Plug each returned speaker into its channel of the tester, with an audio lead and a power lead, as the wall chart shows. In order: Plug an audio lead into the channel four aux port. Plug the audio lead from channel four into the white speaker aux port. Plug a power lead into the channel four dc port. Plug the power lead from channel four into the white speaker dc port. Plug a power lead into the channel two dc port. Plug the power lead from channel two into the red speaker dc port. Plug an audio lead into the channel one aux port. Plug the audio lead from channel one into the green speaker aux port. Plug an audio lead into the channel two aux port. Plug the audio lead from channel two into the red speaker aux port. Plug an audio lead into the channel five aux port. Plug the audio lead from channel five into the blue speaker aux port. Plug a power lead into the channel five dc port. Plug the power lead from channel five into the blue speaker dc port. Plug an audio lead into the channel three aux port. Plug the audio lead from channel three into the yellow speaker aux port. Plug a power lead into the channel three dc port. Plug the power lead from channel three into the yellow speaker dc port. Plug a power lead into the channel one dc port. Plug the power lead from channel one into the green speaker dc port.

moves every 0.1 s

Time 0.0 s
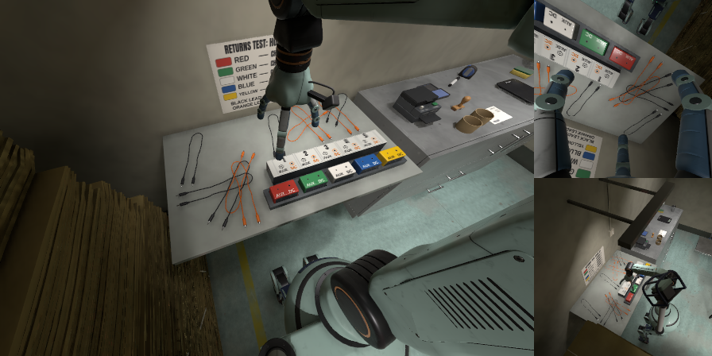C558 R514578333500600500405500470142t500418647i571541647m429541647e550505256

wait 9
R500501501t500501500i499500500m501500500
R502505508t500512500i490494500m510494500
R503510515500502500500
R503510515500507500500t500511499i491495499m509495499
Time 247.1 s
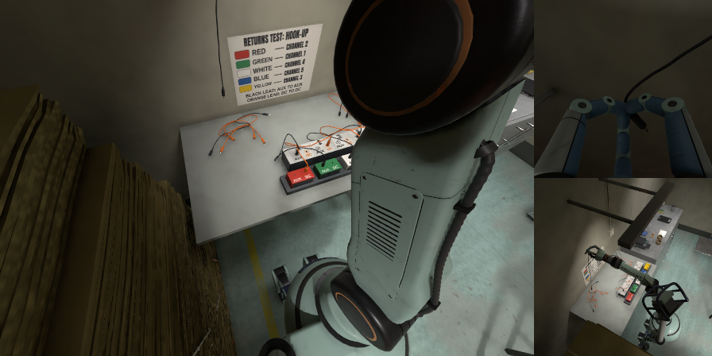C558 R472464408466492594411534471000t500498633i509507632m493505632e531515287

hold
hold
hold
hold
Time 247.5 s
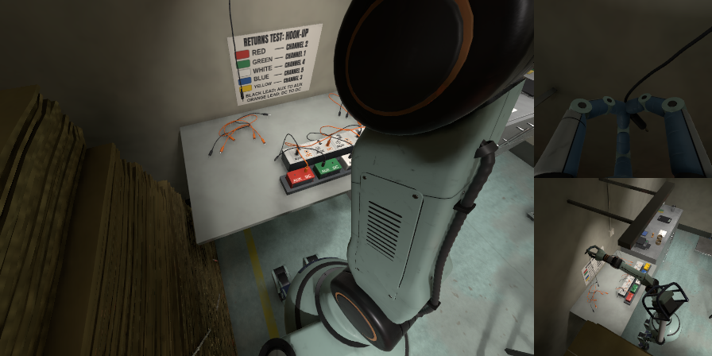C558 R472464408466492594411534471000t500498633i509507632m493505632e531515287

hold
hold
hold
hold
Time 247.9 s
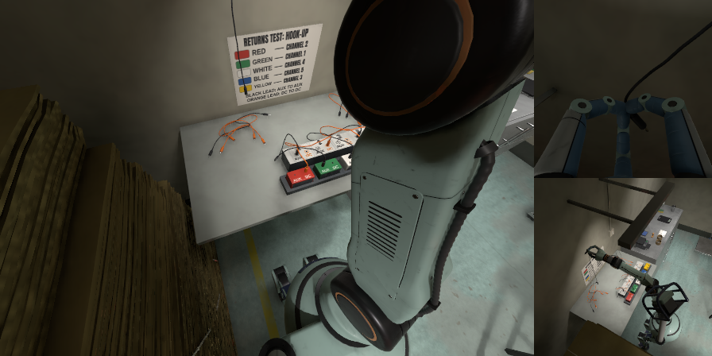C558 R472464408466492594411534471000t500498633i509507632m493505632e531515287

hold
hold
hold
hold
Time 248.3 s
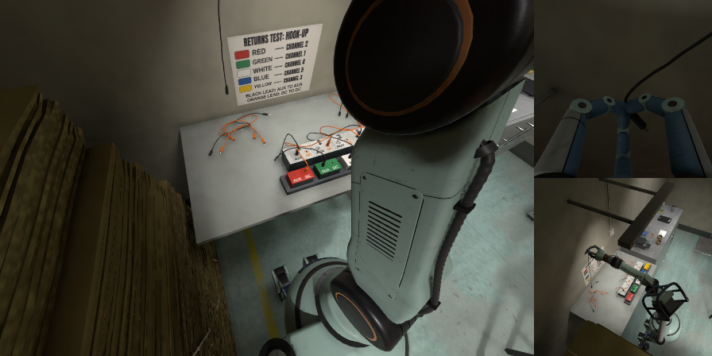C558 R472464408466492594411534471000t500498633i509507632m493505632e531515287

hold
hold
hold
hold
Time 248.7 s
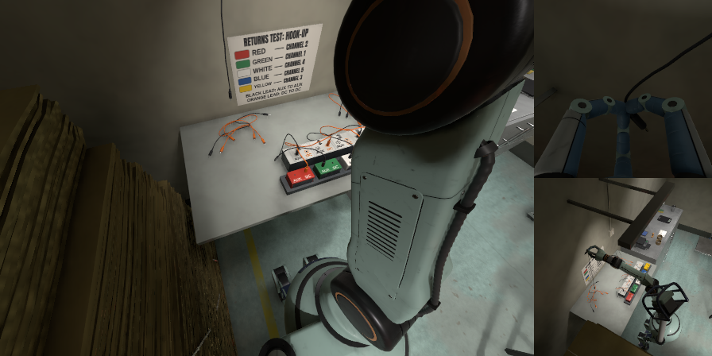C558 R472464408466492594411534471000t500498633i509507632m493505632e531515287

hold
hold
hold
hold
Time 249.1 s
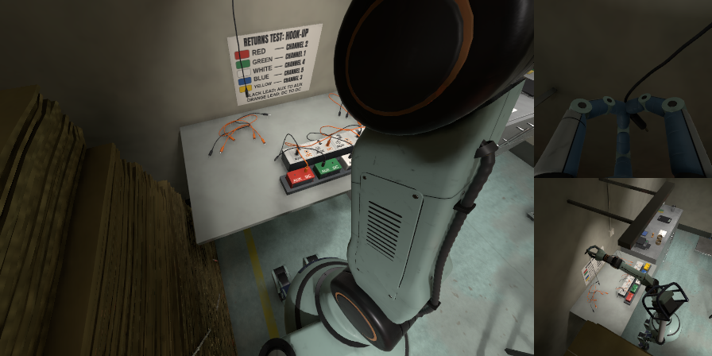C558 R472464408466492594411534471000t500498633i509507632m493505632e531515287

hold
hold
hold
B501497500
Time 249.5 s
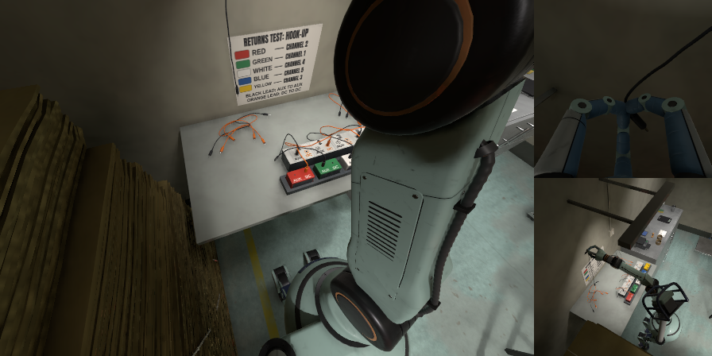C558 R472464408466492594411534471000t500498633i509507632m493505632e531515287

B503493500
B506487500
B508482500
B510477500
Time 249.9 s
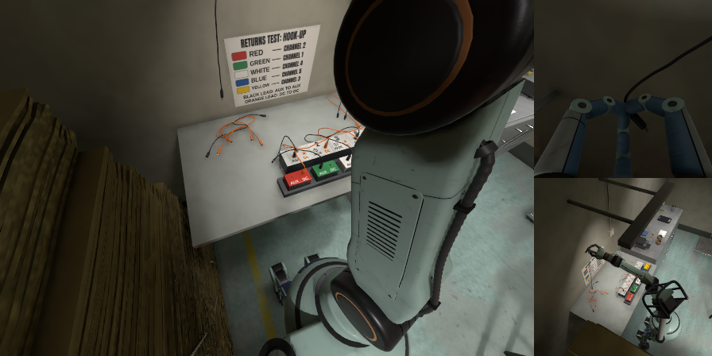C558 R472464408466492594411534471000t500498633i509507632m493505632e532515287

Rt500518484i479486479m521487478 B511474500
Rt500514488i483488484m517489484 B512470500
Rt500511491i487491489m513492489 B514467500
Rt500510492i487491490m512492490 B515466500
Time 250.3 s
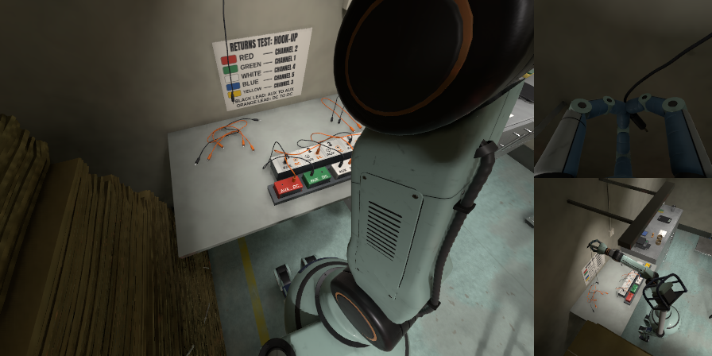C557 R472464408466492594411534471000t500498633i509507633m493505632e531515287

B516464501
Rt500512490i485490487m514491488 B516463501
Rt500511492i487491489m513492490 B516463500
B515464500
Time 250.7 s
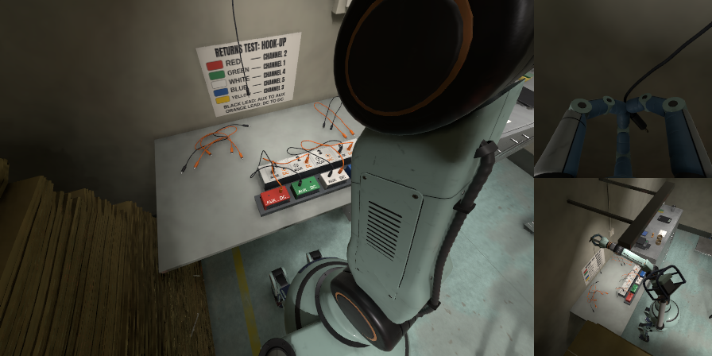C558 R472464408466492594411534471000t500497633i510507633m493505632e531515287

Rt500511491 B514466500
Rm513492489 B514468500
B513471500
B511475500
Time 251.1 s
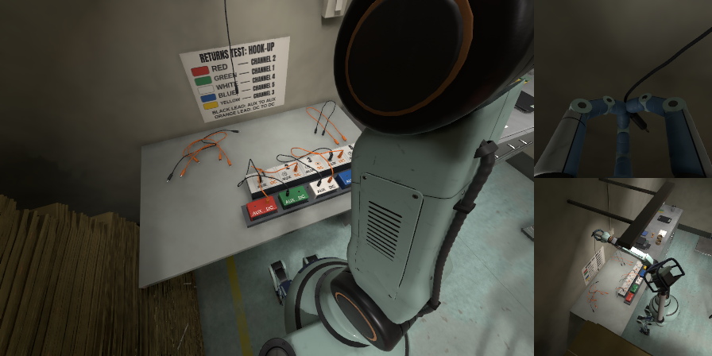C558 R472464408466492594411534471000t500497633i510507633m493505632e531515287

B509479500
Ri486490488 B507484500
B505489500
B502494500
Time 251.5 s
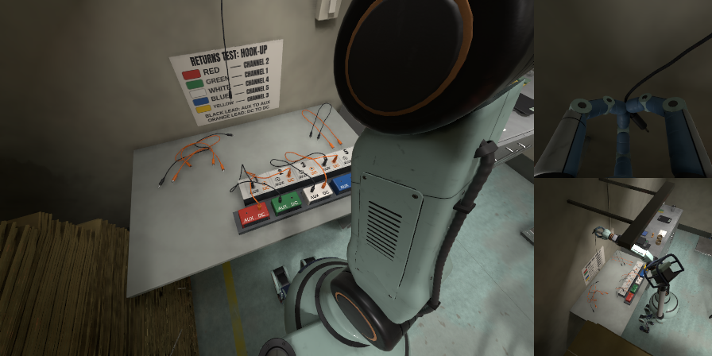C558 R472464408466492594411534471000t500497633i510507633m493505632e531516287

hold
hold
hold
hold
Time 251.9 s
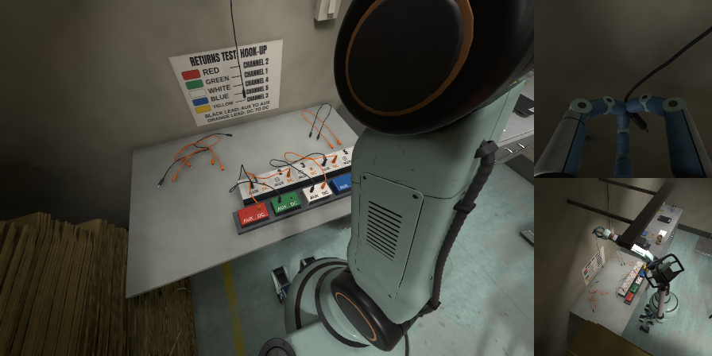C558 R472464408466491594411534471000t500497633i510507633m493505632e531515287

hold
hold
hold
hold
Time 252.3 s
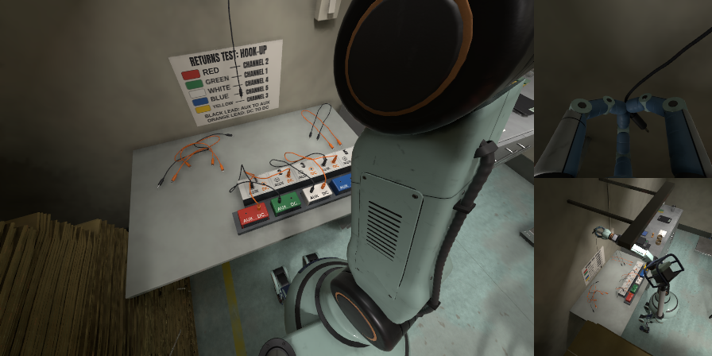C558 R472464408466492594411534471000t500497633i510508633m493505632e531515287

hold
hold
hold
hold
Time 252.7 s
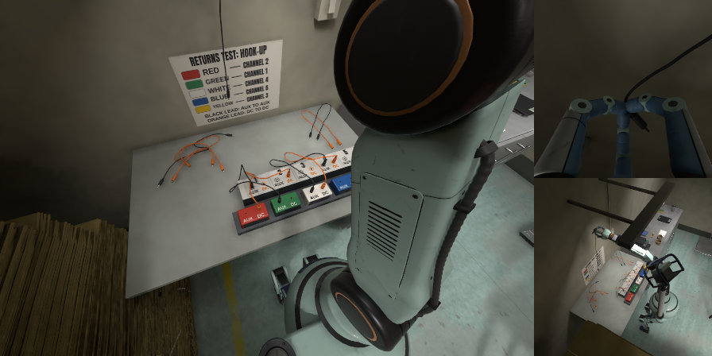C558 R472464408466492594411534471000t500497633i510507633m493505632e531515287

R507506503499501499500
R516513506498502499500
R523518508496505498500
R527521510495507496500
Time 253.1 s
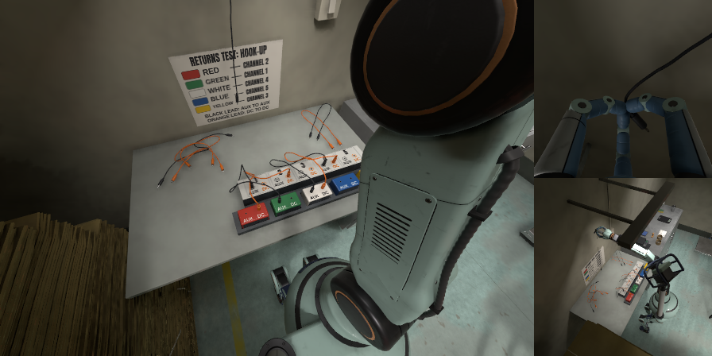C558 R478469410470495595410535473000t500497633i510507633m493505632e534514285

R530525513493509494500t500512490i485490487m514491488
R534529514491511494500t500514488i483488484m517490485
R537532515491512494500t500516486i480487481m519488482
R538533514491512494500t500518484i478485478m521487479
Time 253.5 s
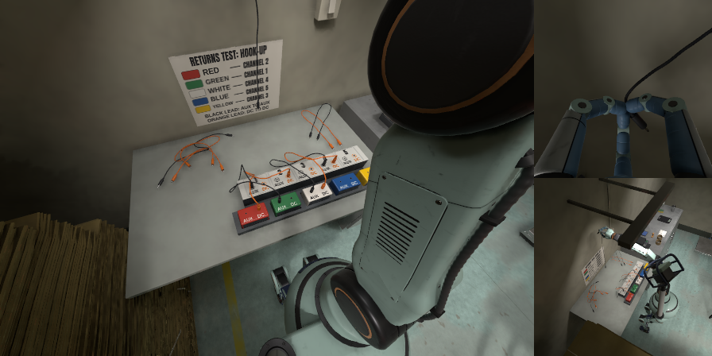C558 R493481416484508598410540482000t500498633i510508633m493505632e537513284

R538533514491512494500t500519482i476484475m523486476
R537534513491513494500t500521480i475483472m525485473
R536535512491513495500m525485472
R536537510491512494500i475483472
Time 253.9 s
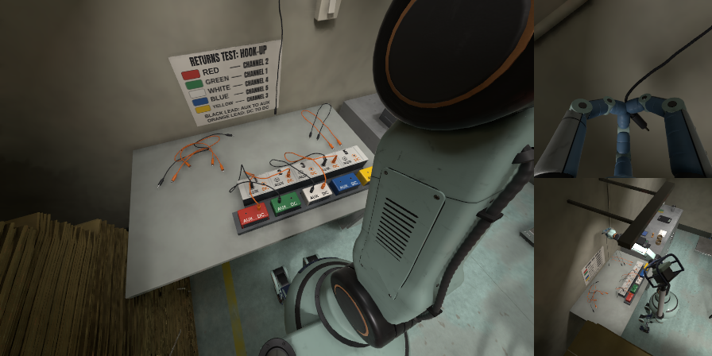C558 R510496421503521598411546493000t500498633i509508633m493505632e538513285

R534539506491511494500
R530540501490511494500
R522542491489510493500
R512543481488507493500
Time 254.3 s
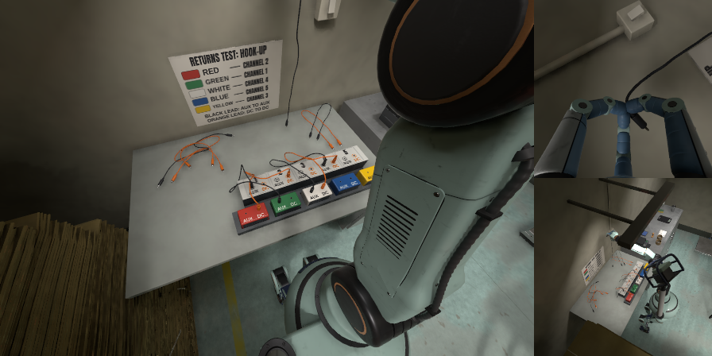C558 R523514421520534592415553499000t500498633i509508633m493505632e539513284

R504542472488505493500
R498540468488503492500
R496541468488502492500
R495542468488502492500
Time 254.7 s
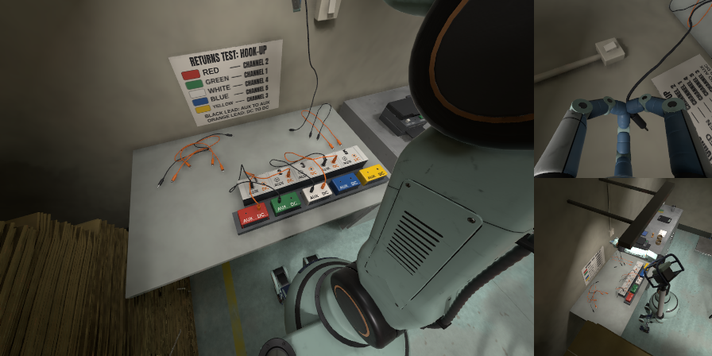C558 R524533408529546584422562493000t500498633i509508633m493505632e541510277

R495542468489502491500
R495542468489501490500
R495542468489501489500
R495543468489500489500
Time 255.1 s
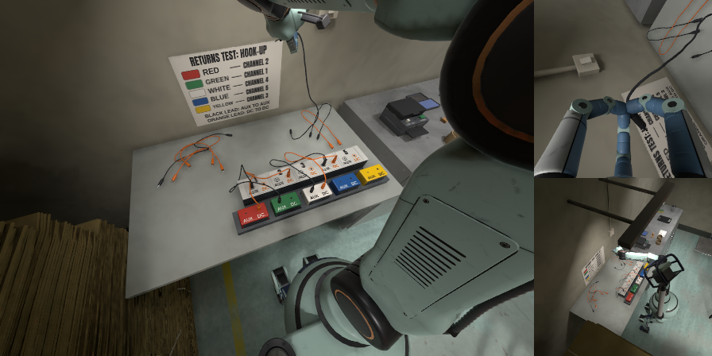C558 R522551394538553576431571485000t500498633i509508633m493505632e541509273

R495543468490500488500
R496542468491499488500
R495542468491498487500
R495542467491498486500
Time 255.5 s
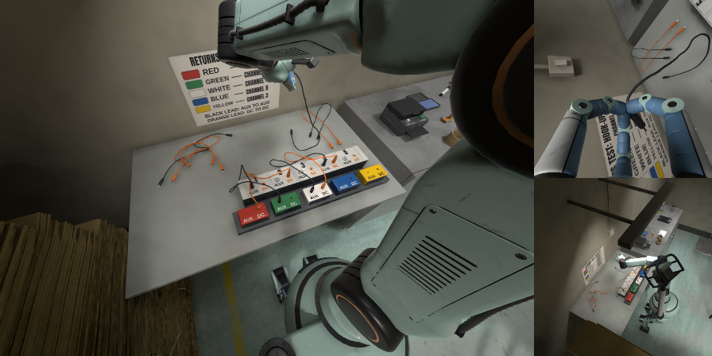C558 R521569380547555569446580473000t500498633i509508633m493505632e541508271

R495542467491497485500
R496541467491496484500
R496540468492495483500
R496538469493494484500
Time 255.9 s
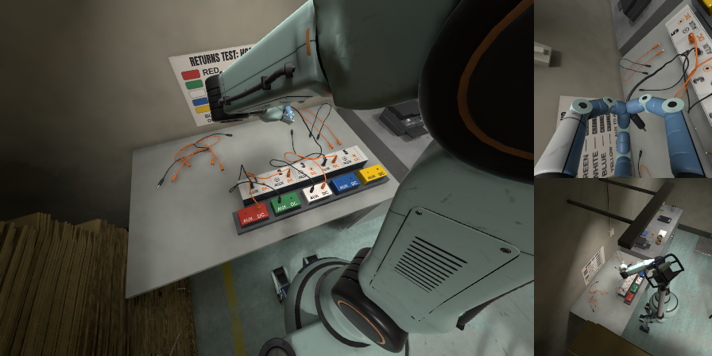C558 R519587366556550566468586461000t500498633i509508633m493505632e536510273

R496535470494494484500
R497534471494493484500
R497532475494493484500t500519482i477483475m523486475
R498532477494493484500t500518483i478484476m522486476
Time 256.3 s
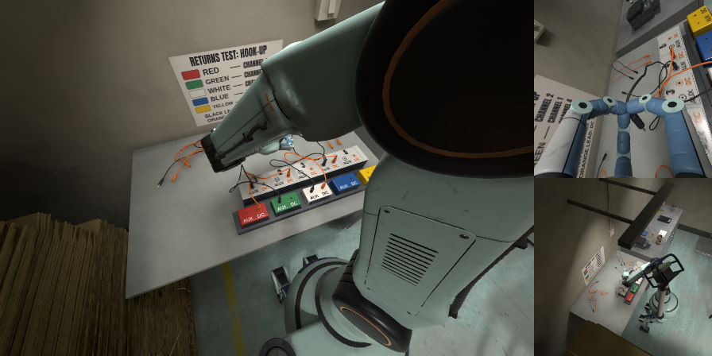C558 R517601353560542568494587451000t500498633i508508633m493505632e529512277

R498532480495493484500t500515487i481486482m519488482
R498530483496494485500t500512490i486488487m514490487
R499530486497496489500t500511492i487489489m513491489
R499529489498497494500
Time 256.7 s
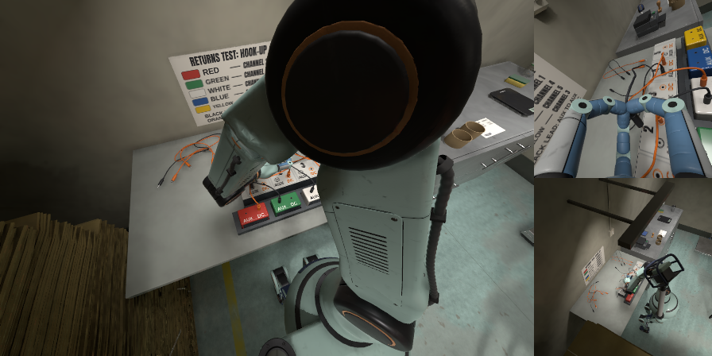C558 R517614346562533572517583447000t500498633i509508633m493505633e517518282

R500526491m513492489
R500521494t500511492i488490489m512492490
R500512497t500511491i487489488m513492489
R500505499499500500500t500512491
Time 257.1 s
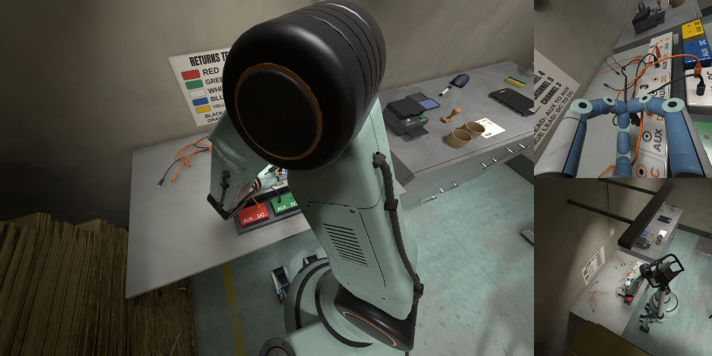C558 R516623343561532572520582447000t500498634i509509634m493505633e510523285

hold
hold
hold
R497502497
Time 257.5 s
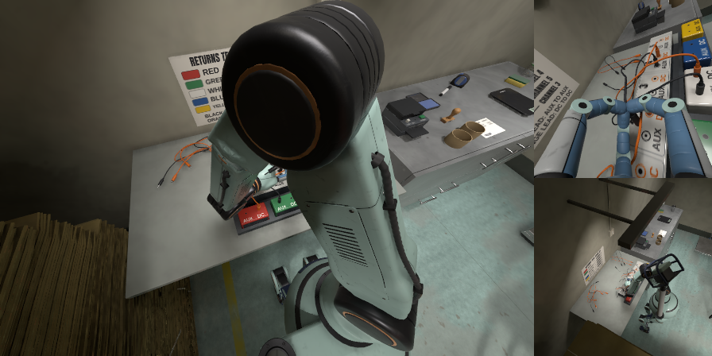C558 R516623343561533572520582446000t500498634i509509634m493505633e510523285

R495505494
R495507494
R496509495
R498511499
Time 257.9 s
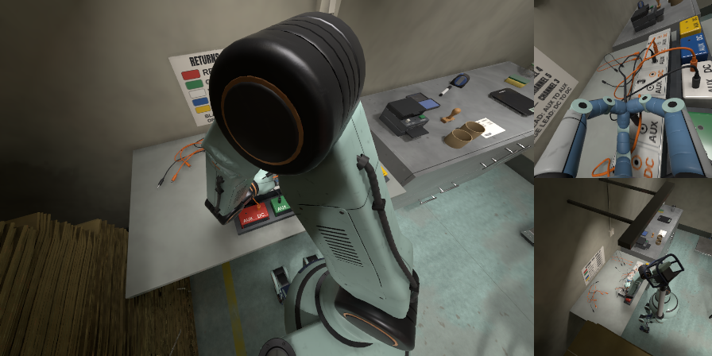C558 R514626341561533572520582446000t500498634i509509634m493505633e506525285

R500511503
R501510505
R501510504
R501509504
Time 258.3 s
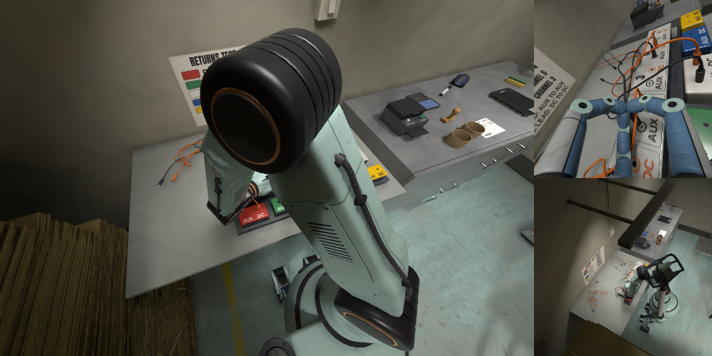C558 R514630342561533572520582446000t500498634i509509634m493505633e503529288

R500507504
R500506503
R500504501t500511491
R499502499499501503500t500508494i491492492m509494493
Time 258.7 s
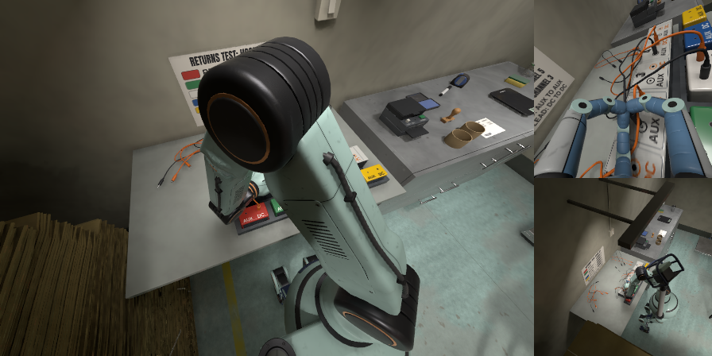C558 R514633344561533572520582446000t500498634i509508634m493505633e502530290

R498501498498502506500t500506496i495494495m506496496
R497500497498502508500t500506496m505497496
R497500497498502508500
R497500497497502508500
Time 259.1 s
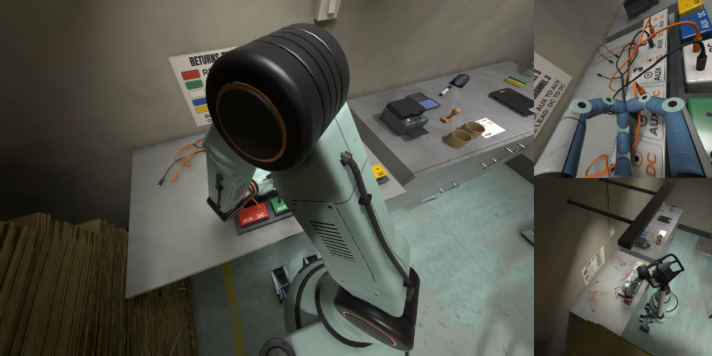C558 R513633342559541569510582444000t500497634i509508634m492505633e505527288

R497500497497502507500
R498500498498501505500
Rm506496496
Rt500507495i493494494m507496495
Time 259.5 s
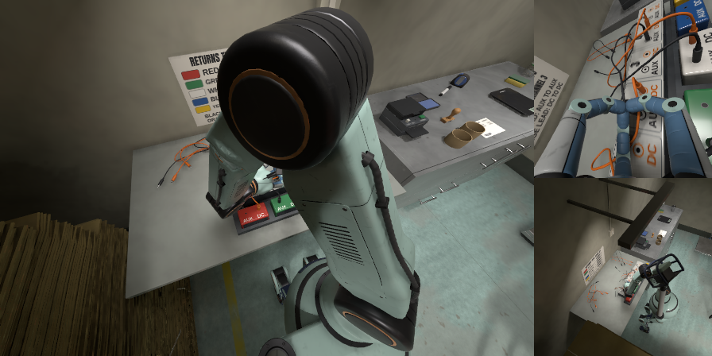C558 R512633342557547567503581441000t500497634i510508634m492505633e508524286

Rt500508495m508495495
R500501500t500508494i492493493m508495494
R501503500t500509494i491493492m509494493
R501505500i490492492m510494493
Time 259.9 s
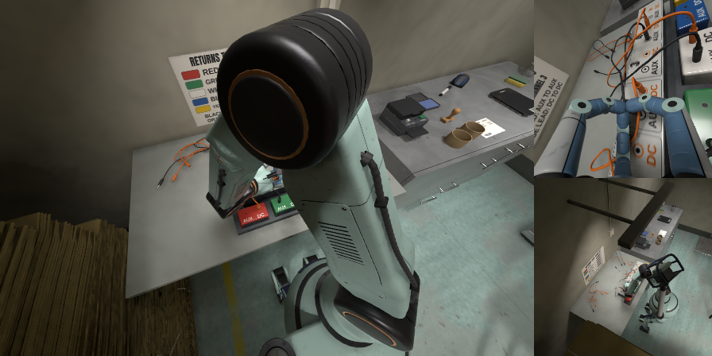C558 R513633342557547567503581441000t500497634i509508634m492505633e508525287

R500505500t500510493i490492491m510494492
R500504500i489491490m511493491
R500504500t500511492
Ri488491489m512493490
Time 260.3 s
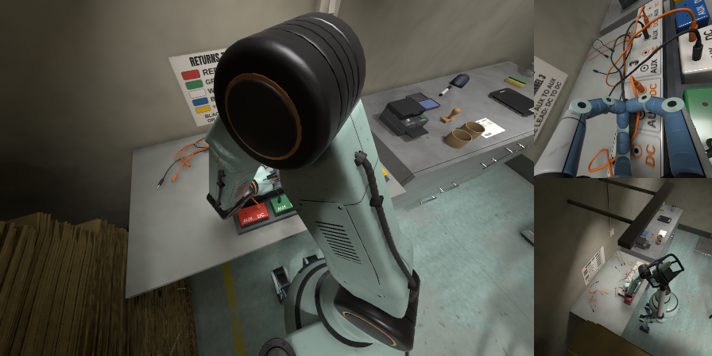C558 R513634342557547567503581441000t500497634i509507634m492504633e507525287

Rt500512491i487491489m513493490
Ri487490488m514492489
Rt500513490i486490487m514492488
R500504500m515492488
R500506500t500514489i485489486m515491487
R500508500i484489485m516491486
R500509500t500515489
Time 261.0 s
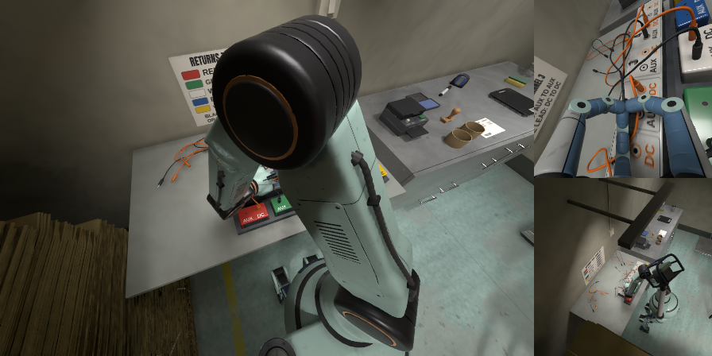C558 R513635342558547567503581441000t500496634i509506634m493503633e506526288

R499509500t500516488i483489484m517491485
R499508500i483489483m518491484
Rt500517487i482489483
Ri481489482m519490483
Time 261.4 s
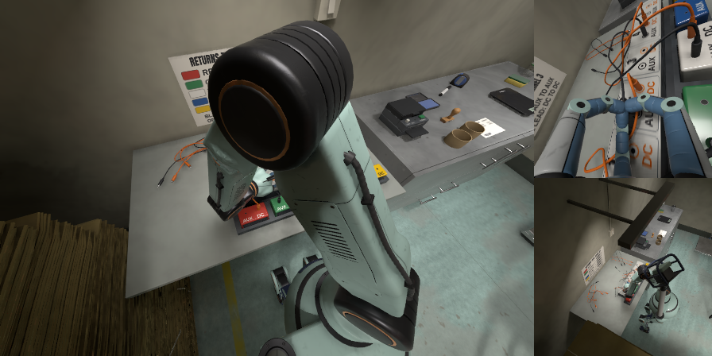C557 R512636341558546567503581441000t500496634i509506634m493503633e505527288

Rt500518486i481488481m519490482
Ri480488480m520490481
hold
R499503501t500509491i488492487m512495488
R499501501t500491497i503501495m496504496
R499500501t500481499i514507499m484510500
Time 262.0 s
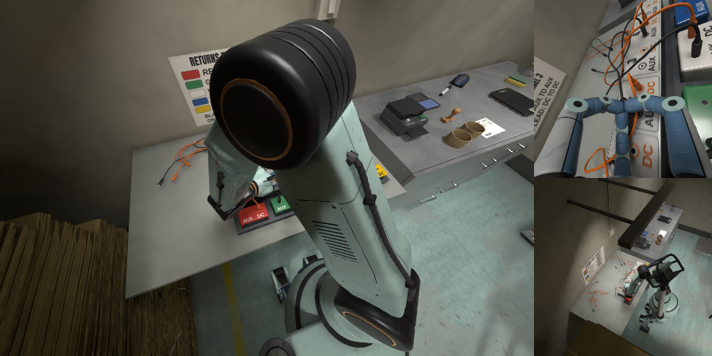C558 R513636341557547567503581441004t500492631i511505631m492503630e506527288

Rt500478501i515509500m483511501
Rt500481502i515510502m486509503
Rt500492501m493505501
Rt500498500i507504501m495503501
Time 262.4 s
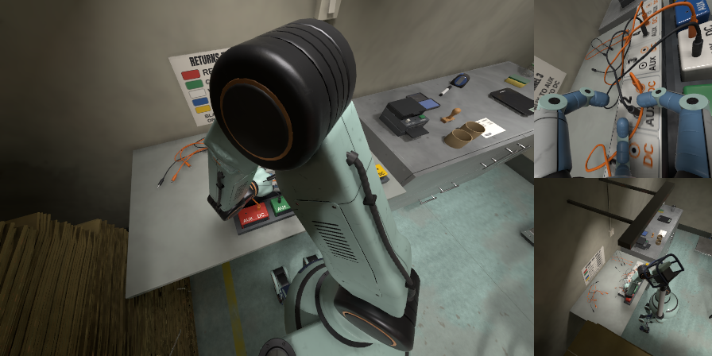C558 R513636341557547567503581441041t500471633i526515632m477513632e506527288

Rm496503501
hold
Ri501500501
R498499498i500500501
R495493495i499499501
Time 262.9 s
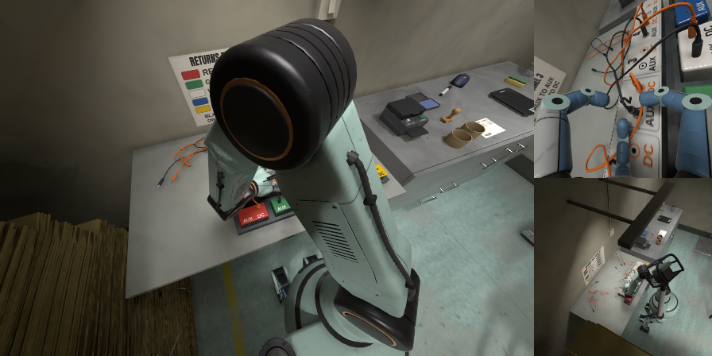C558 R512636341557547567503581441043t500471633i528516633m476514632e506526287

R492485492i498499500
R491478490i497498500
R492472492500501501500m501500500
R494467497501503503500
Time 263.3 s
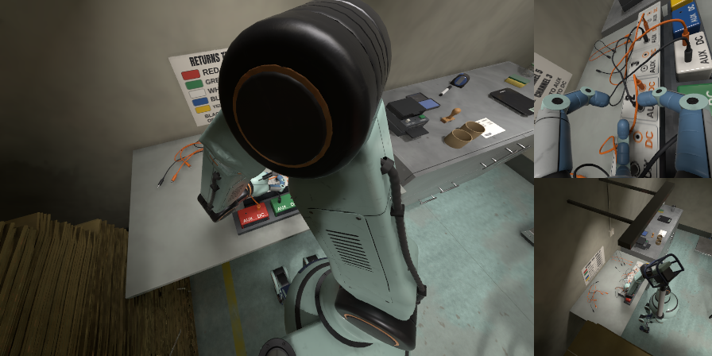C558 R509627338557547567502581441043t500472633i525515633m474515633e511521282

R497465504501506506500m501499500
R500468510501510509500
R504473514501513511500m501499500
R506479519501515511500
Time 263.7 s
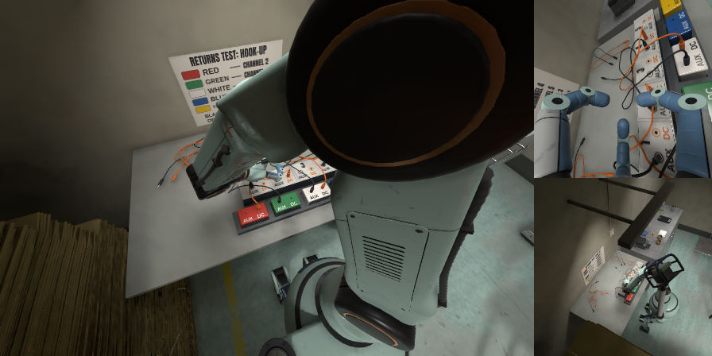C558 R509614341559554560484581443041t500472633i525514633m475515633e522515278

R507484524501515510500
R508488526500515509500
R509489528500515509500
R509491529500515509500
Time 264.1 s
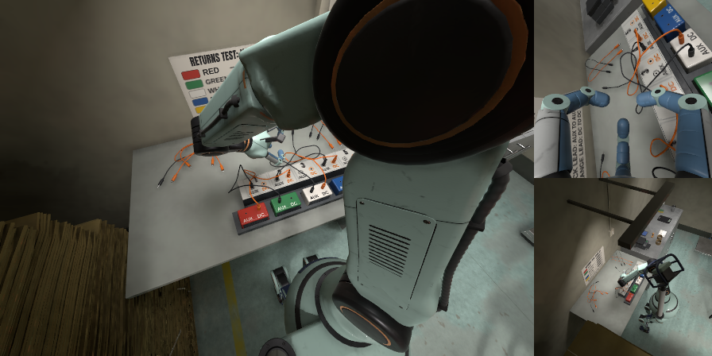C558 R513608351563563546460577450041t500472633i525514633m476514633e526515281

R510492530500515509500
R511494532500515510500
R511495534500515510500
R512495535500514510500
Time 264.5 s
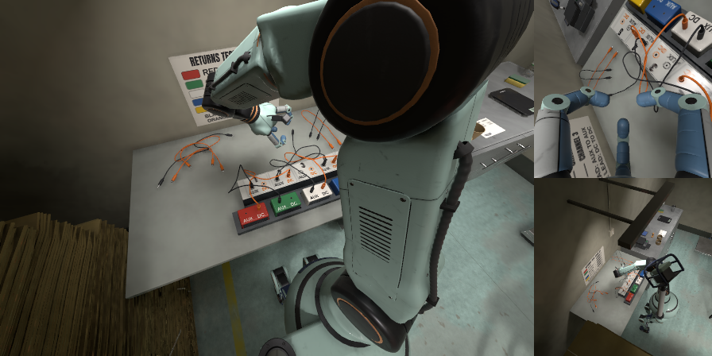C558 R517605364562572531439569461041t500472633i525514633m476514633e526517288

R513496536500513511500
R514498538500513512500
R514500540501513512500
R515503542501512513500
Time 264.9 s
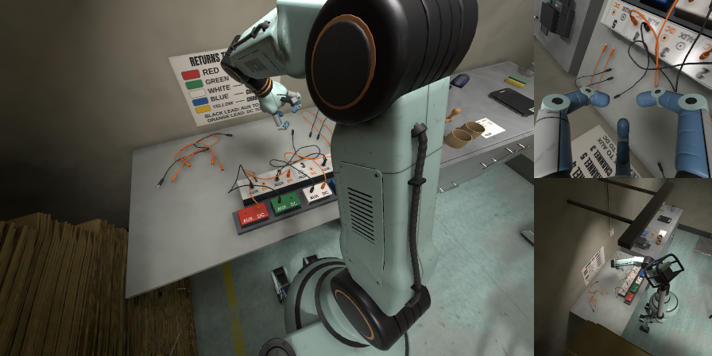C558 R523605380554582519421557476041t500472633i525514633m476514633e528522298

R516506544501512514500
R517509545501511514500
R517514546501509514500
R516519545501508514500
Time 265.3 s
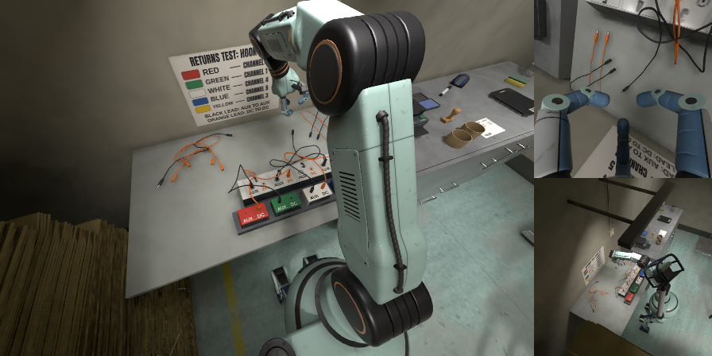C558 R529609399538592511408539490041t500472633i525514633m476514633e531532312

R516525541501507515500
R514534535499506515500
R511541528497504514500
R507545519496503513500
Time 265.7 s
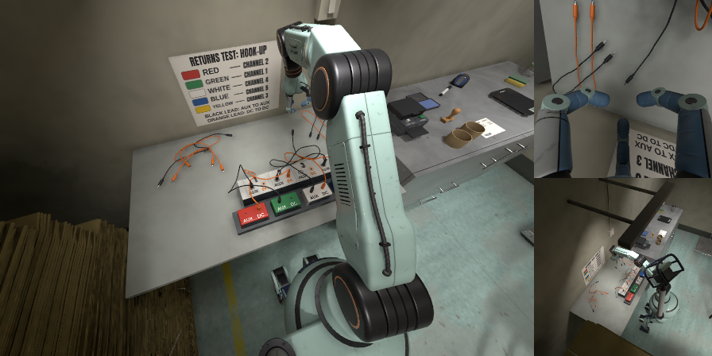C558 R535622415518598506402518499041t500472633i525514633m476514633e537548327

R505545512496502513500
R503540507497502512500
R503534505497502509500
R501526503
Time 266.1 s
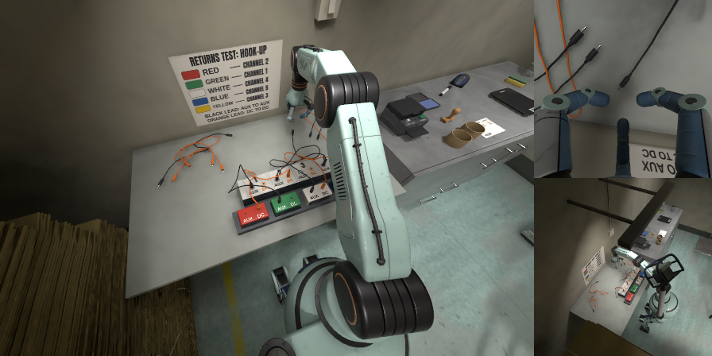C558 R536639419502600500400502502041t500472633i525514633m476514633e542560334

R500520501500500502500
R500509500
hold
R500500500
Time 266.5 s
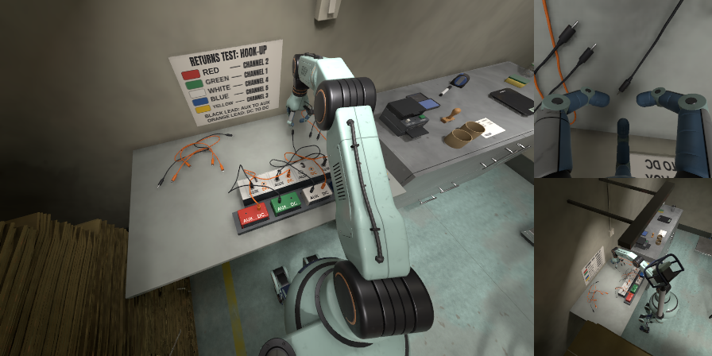C558 R536644419500600500400500502041t500472633i525514633m476514633e543562335

hold
R499503498t500505500i495497500m504497500
R498509495
R497516492t500505500i495497500m504497500
